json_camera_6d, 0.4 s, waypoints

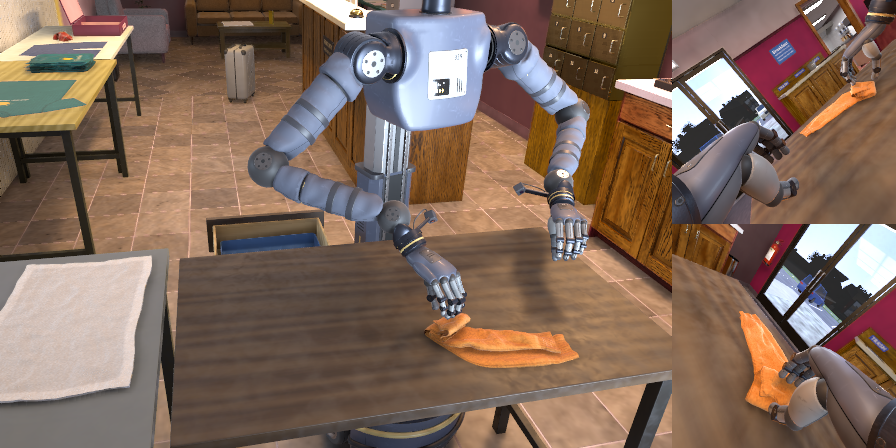R 234 177 1200, 15 95 27, 66 11 -74, 38, tips 15 20 125, 21 73 125, 4 73 125, -13 74 122, -27 76 109. L 535 74 1347, -11 99 -9, 12 11 99, 36, tips 15 -21 124, 21 -72 125, 4 -72 125, -13 -73 122, -27 -75 109. Base. Camera 885, 2 -89 -46
{"right": {"position": [0.234, 0.177, 1.200], "rotation": [0.736, -0.288, 0.612, 0.660, 0.107, -0.743], "gripper": 0.038, "thumb": [0.015, 0.020, 0.125], "index": [0.021, 0.073, 0.125], "middle": [0.004, 0.073, 0.125], "ring": [-0.013, 0.074, 0.122], "little": [-0.027, 0.076, 0.109]}, "left": {"position": [0.535, 0.074, 1.347], "rotation": [-0.988, -0.093, 0.127, 0.117, 0.106, 0.987], "gripper": 0.036, "thumb": [0.015, -0.021, 0.124], "index": [0.021, -0.072, 0.125], "middle": [0.004, -0.072, 0.125], "ring": [-0.013, -0.073, 0.122], "little": [-0.027, -0.075, 0.109]}, "base": [0.000, 0.000, 0.000]}

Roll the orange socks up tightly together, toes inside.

{"right": {"position": [0.231, 0.207, 1.213], "rotation": [0.712, -0.302, 0.634, 0.686, 0.105, -0.720], "gripper": 0.028, "thumb": [0.015, 0.026, 0.125], "index": [0.021, 0.069, 0.125], "middle": [0.004, 0.068, 0.125], "ring": [-0.013, 0.069, 0.122], "little": [-0.027, 0.072, 0.109]}, "left": {"position": [0.535, 0.074, 1.347], "rotation": [-0.988, -0.093, 0.127, 0.117, 0.106, 0.987], "gripper": 0.036, "thumb": [0.015, -0.021, 0.124], "index": [0.021, -0.072, 0.125], "middle": [0.004, -0.073, 0.125], "ring": [-0.013, -0.073, 0.122], "little": [-0.027, -0.075, 0.109]}, "base": [0.000, 0.000, 0.000]}
